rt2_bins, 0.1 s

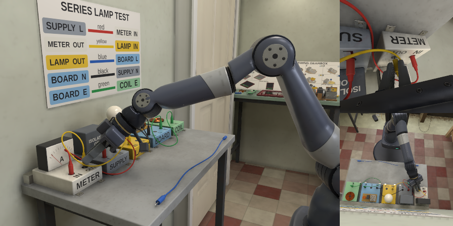R 685 279 66, 60 44 -67, -59 81 0, 11. Base. Camera 156 805 356, 45 -86 -22, -89 -46 0

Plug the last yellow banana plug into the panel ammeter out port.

0 128 128 126 128 128 128 255 128 128 128
